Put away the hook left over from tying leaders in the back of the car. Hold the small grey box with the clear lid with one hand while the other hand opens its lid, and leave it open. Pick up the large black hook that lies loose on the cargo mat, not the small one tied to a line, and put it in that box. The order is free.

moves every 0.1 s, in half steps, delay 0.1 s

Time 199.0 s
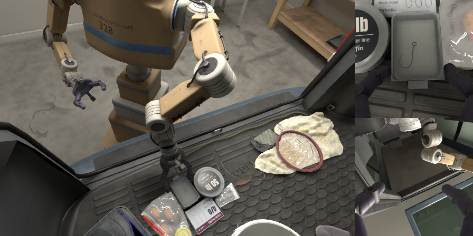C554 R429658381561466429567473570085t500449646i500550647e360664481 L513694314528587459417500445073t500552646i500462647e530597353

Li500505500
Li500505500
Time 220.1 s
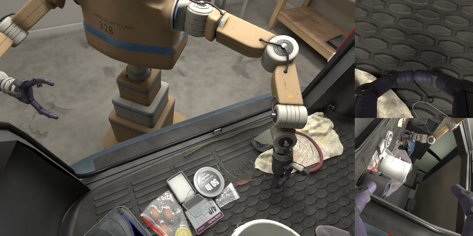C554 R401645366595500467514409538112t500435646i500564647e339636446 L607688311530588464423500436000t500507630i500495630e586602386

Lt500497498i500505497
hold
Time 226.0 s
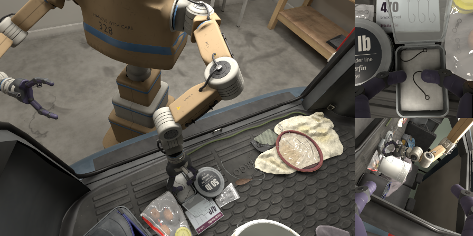C554 R401645366595500467514409538112t500435646i500564647e339636447 L518694308526588461416501445022t500520630i500481631e538599354

L497446507t500511501i500488501
L493442514i500498500
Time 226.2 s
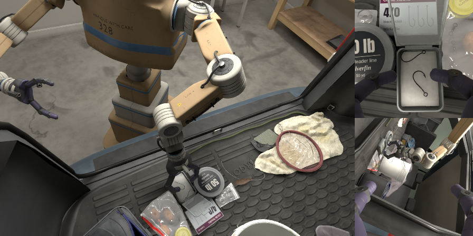C554 R401645366595500467514409538112t500435646i500564647e339636447 L518689308526588461416501445049t500532632i500467632e539597354

L483434526
L475428538500500500500e485440505
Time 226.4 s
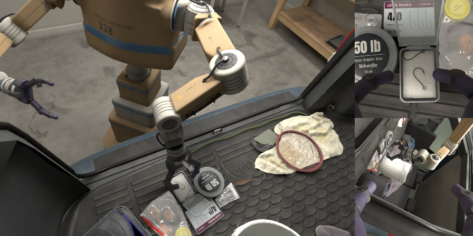C554 R401645366595500467514409538112t500435646i500564647e339636447 L517683310526588461416500445051t500534631i500466632e540594355

L472424543e471416510
L474426542e466418513
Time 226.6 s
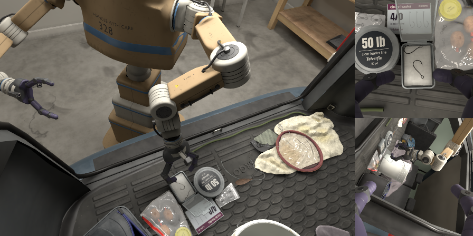C554 R401645366595500468514409538112t500435646i500564647e339636447 L514675314525588461416500446050t500534631i500467632e539588355

L479438537e472436514
L483454528e476452513
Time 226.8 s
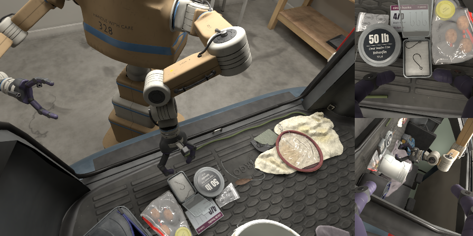C554 R401645366595500468514409538112t500435646i500564647e339636447 L511668318526588460416500446050t500534631i500467632e536579357

L491476516e483474508
L497490507
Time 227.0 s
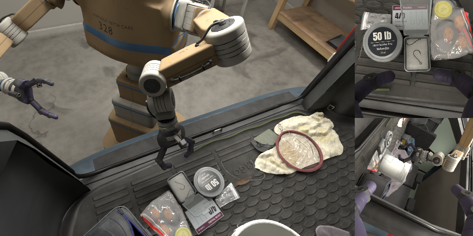C554 R401645366595500468514409538112t500435646i500564647e339636447 L510664320526588461416500445050t500534631i500467632e535574358

hold
hold
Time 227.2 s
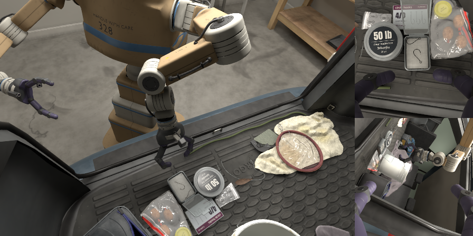C554 R401645366595500468514409538112t500435646i500564647e339636447 L510664321526588461416500445050t500534631i500467632e534572359

hold
hold
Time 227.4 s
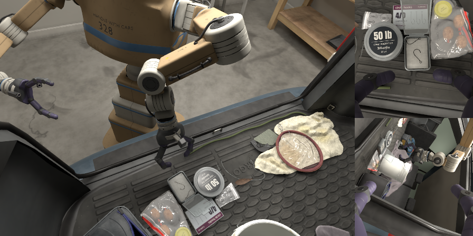C554 R401645366595500467514409538112t500435646i500564647e339636447 L510664321526588461416501445050t500534631i500467632e534572359

hold
hold
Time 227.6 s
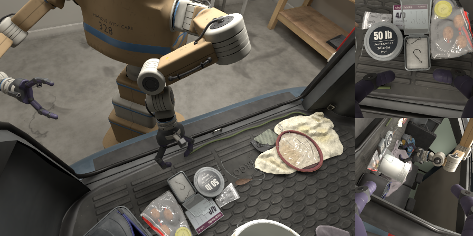C554 R401645366595500467514409538112t500435646i500564647e339636447 L510664321526588461416501445050t500534631i500467632e534572359

hold
hold
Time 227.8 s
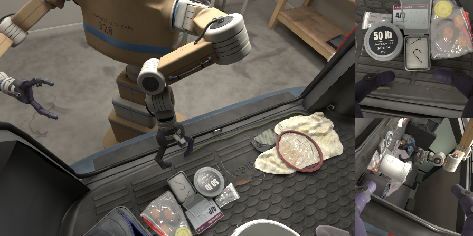C554 R401645366595500467514409538112t500435646i500564647e339636447 L510664321526588461416501445050t500534631i500467632e534572359

hold
hold
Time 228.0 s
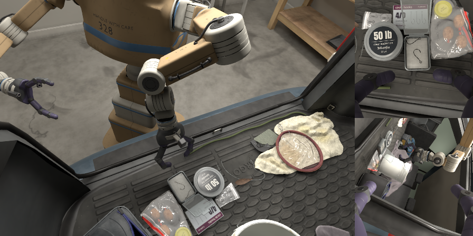C554 R401645366595500467514409538112t500435646i500564647e339636447 L510664321526588461416501445050t500534631i500467632e534572359

done
